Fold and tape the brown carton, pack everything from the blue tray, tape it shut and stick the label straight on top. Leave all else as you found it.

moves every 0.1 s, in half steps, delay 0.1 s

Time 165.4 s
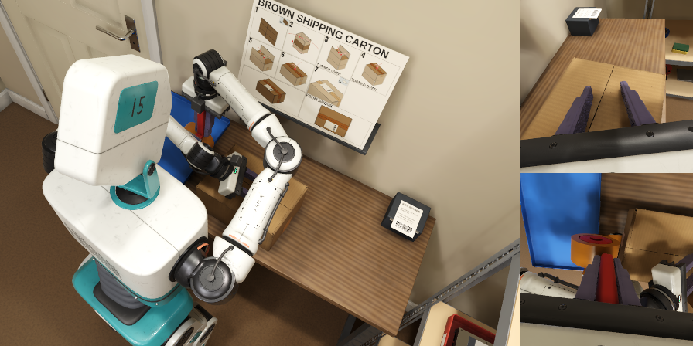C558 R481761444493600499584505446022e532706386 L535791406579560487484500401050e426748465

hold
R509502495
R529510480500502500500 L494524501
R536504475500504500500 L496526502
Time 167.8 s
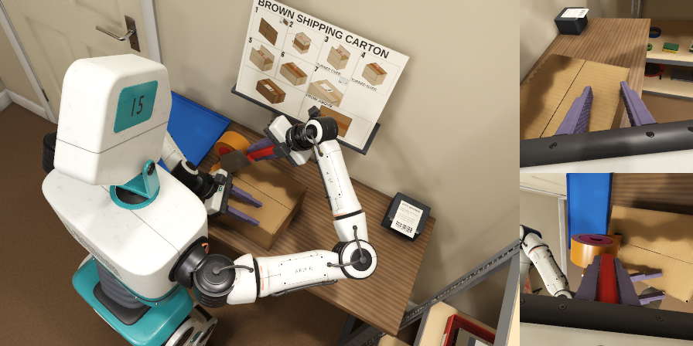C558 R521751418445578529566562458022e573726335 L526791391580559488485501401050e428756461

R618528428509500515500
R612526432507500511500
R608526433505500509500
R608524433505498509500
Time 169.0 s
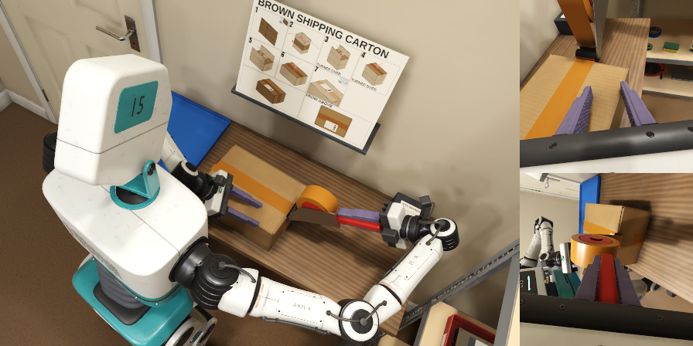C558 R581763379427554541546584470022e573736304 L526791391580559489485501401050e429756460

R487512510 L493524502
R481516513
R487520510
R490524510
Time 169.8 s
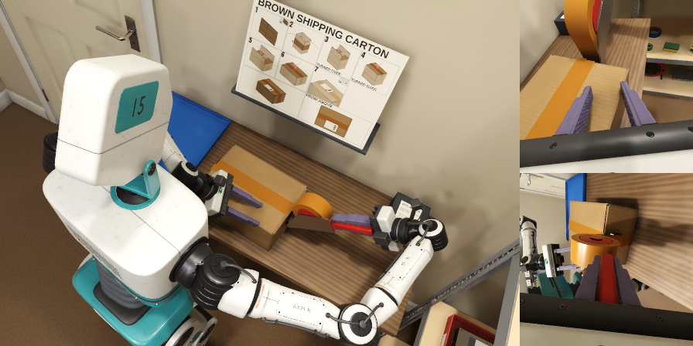C558 R578774381430560539551580467022e572738302 L526791391580559489485502401050e429756460

R465482523490498487500
R455462530485498477500e504472501
R449458534483498473500
R477466515490500484500
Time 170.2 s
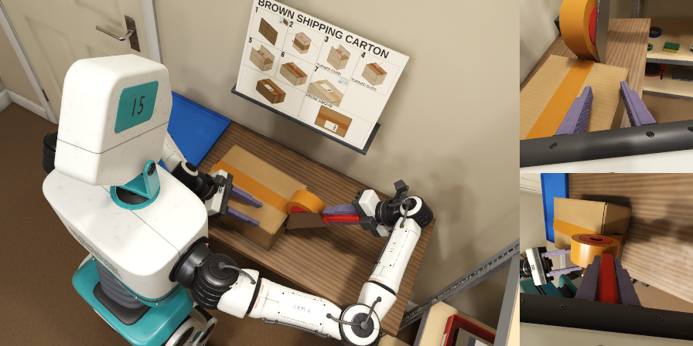C558 R572770385444577530565563458022e572734301 L526791391580559489485502401050e429756460

R535478479504500508500 L493520502
R566490461509500518500 L494520501
R544496474507500511500
hold
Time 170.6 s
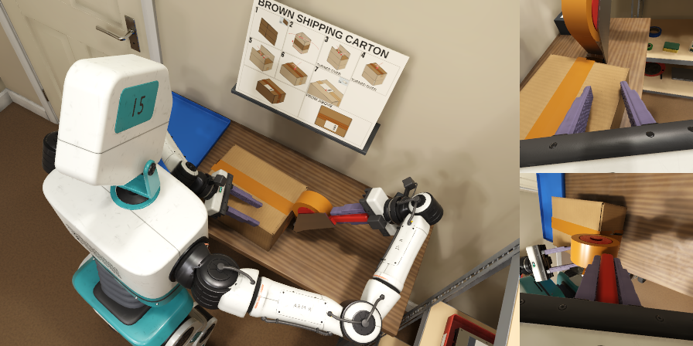C558 R578766381443576530564564458022e573732302 L526791391580559489485501401050e429756460

hold
hold
R534516499518500500500 L483502512498506506470
R564534503535498495500 L467486525499510507500
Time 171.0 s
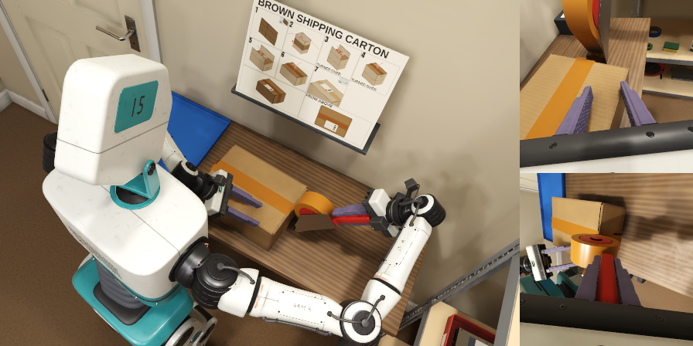C558 R579766381443576531565565460022e573732302 L525791391579560488485501401050e429756460

R571550517547500487500 L457472534499516504500e437440539
R562560532556502479500 L448470542499520504500
R553564536558504473500 L441472547500522503500
R549564532558506470500 L441476547500522503500
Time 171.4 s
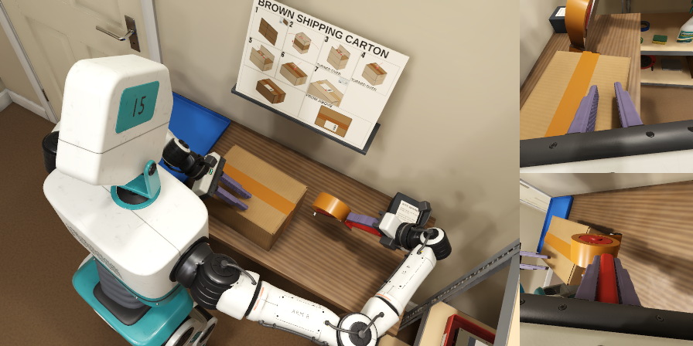C558 R594779386453566559573566484022e571736296 L515785400575562479473501404021e416744468

R540564520558508467500 L441480547500522503500e397426512
R535562505556512466500 L440482549500522503500e405424500
R525558482553514466500 L440482549500522503500e409438491
R517556460549516468500 L444484547500520503500e417456484
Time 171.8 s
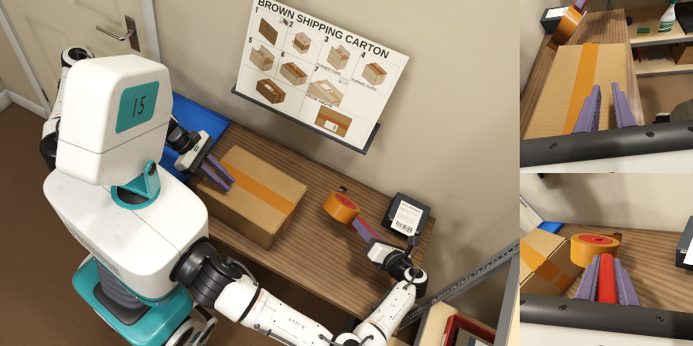C558 R602793389473544586588548503022e566741286 L502781411570564467457501410020e393729471

R511550442542518470500 L452492541499518502500
R504546431536520472500 L459498534499516502500
R503538423531526471500e480502468 L471500523502510501500
R504532416526532472500e481496469 L485502509502504501500
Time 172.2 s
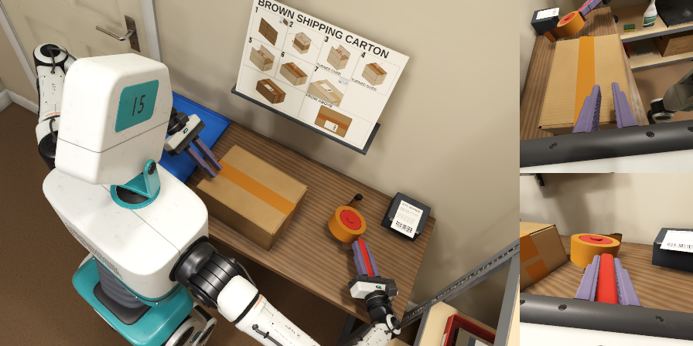C558 R604804375496519598597525499022e560744277 L493779420565564459447500415020e378724468

R506524420516532474500e481496472
R509518435510530478500e482498478
R511516452507530482500
R509516464503526487500
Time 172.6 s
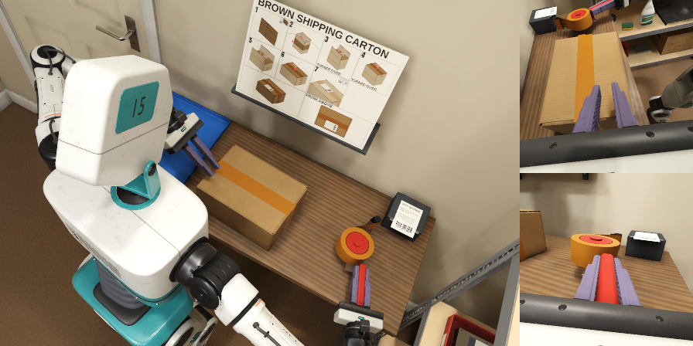C558 R606811359524508597597507476022e556743271 L492779420564564459446500416020e376725467

R507518472502520491500
R505524481502514494500
R503526490501510496500
R504524495503506497500
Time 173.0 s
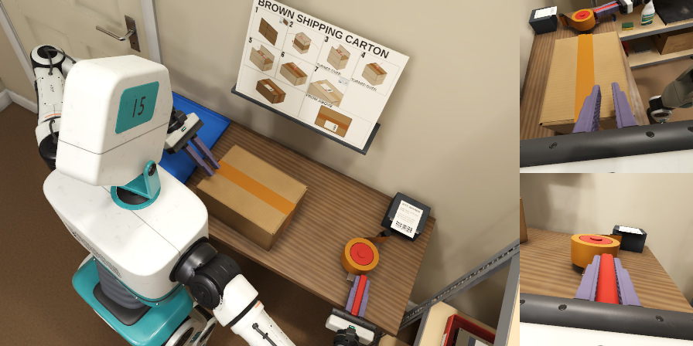C558 R608816353538507592592501462022e553745269 L492779420564564459446500416020e376725467

R501516498
hold
hold
R500500500
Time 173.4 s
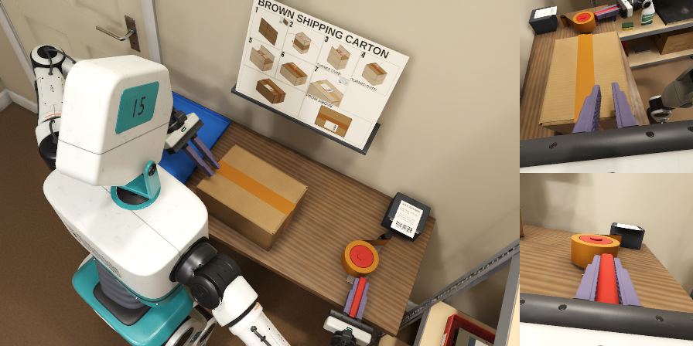C558 R608819353540505592592500460022e551751269 L492779420564564459446500416020e376725467

R500500500500500500500
hold
hold
R500502500499500502510
R500502500499500502508
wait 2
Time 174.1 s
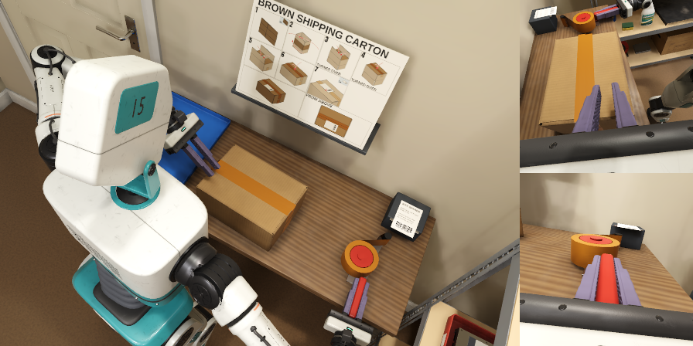C558 R608819353540505592592500460022e551751269 L492779420564564459446500416020e376725467

hold
hold
R500494500
R500482500
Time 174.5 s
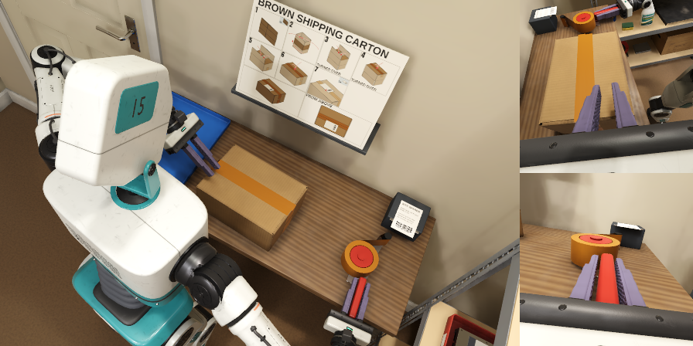C558 R608820353540506592592500460030e551751269 L492779420564564459446500416020e376725467

R500466500
R500450500
R502438507504506511500
R506436518513516534500
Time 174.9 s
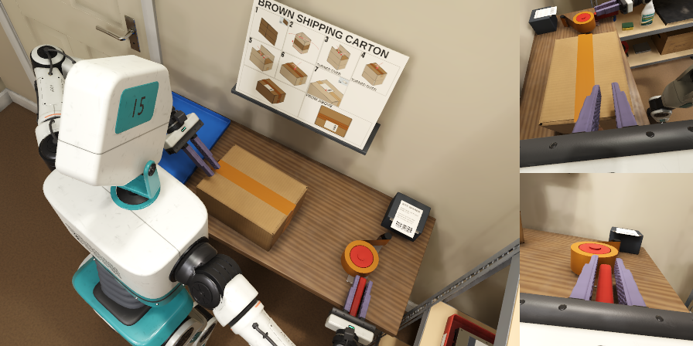C558 R608812352540506592592500460030e554742269 L492779420564564459446500416020e376725467

R515448533518520554500
R532468549522516562500
R546482563524512563500
R553492571524510563500
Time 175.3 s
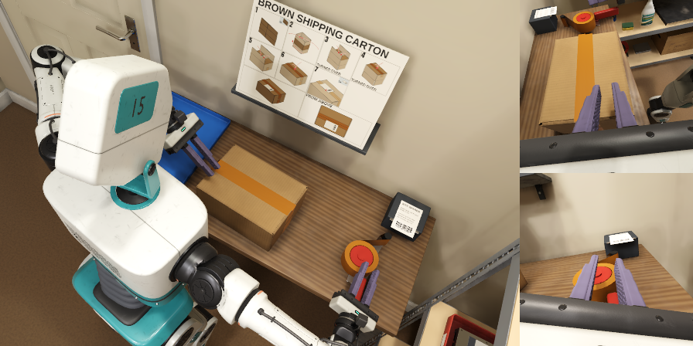C558 R612801360548511587579537452030e561726275 L492779421565564459446500416020e376725467

R552496573520506560500
R547496569517504558500
R542498562514502553500
R535500552511502547500
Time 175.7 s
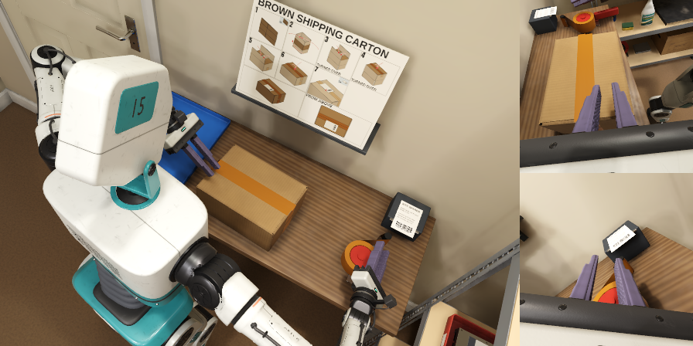C558 R623800376546518587550576458030e558738272 L492779420564564459446500416020e376725467

R529500544506502543500
R524498540504502542500
R523500532502504542500
R522504523497506542500
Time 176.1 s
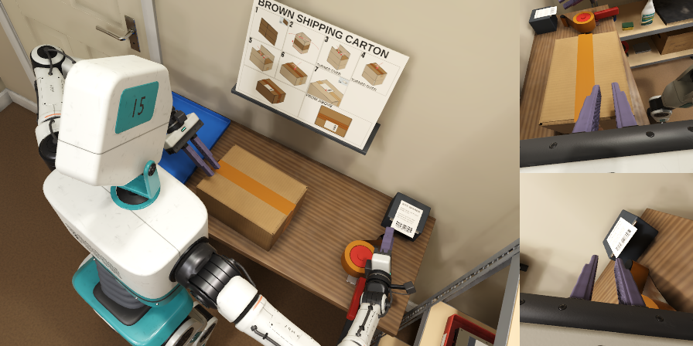C558 R629799386539526588521591463030e561743278 L492779420564564459446500416020e376725467

R520504516497508542500
R521510506494512542500
R519518495490514538500
R513512490491510526500
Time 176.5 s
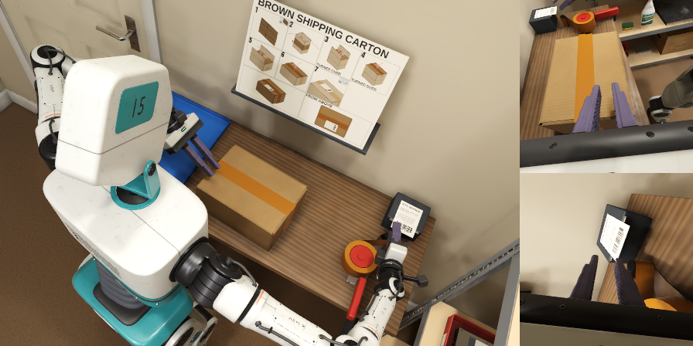C558 R634801390534540585490592461030e565739284 L492779420564564459446500416020e376725467

R504506495
hold
hold
R511506506
